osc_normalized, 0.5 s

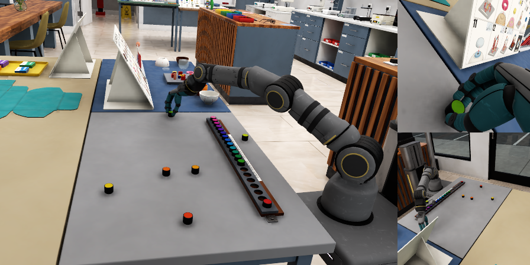R 454 -545 819, 22 1 -98, 38 -92 8, 17, tips 13 24 105, 20 54 105, 6 53 106. Base. Camera 700 678 1280, -26 -88 -40, -97 25 7

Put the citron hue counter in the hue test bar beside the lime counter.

[-0.003, 0.012, 0.087, 0.000, 0.000, 0.000, 1.00, 0.006, 0.054, -0.017, -0.005, -0.018, -0.005, -0.006, -0.021, -0.011, 0.000, 0.000, 0.000]
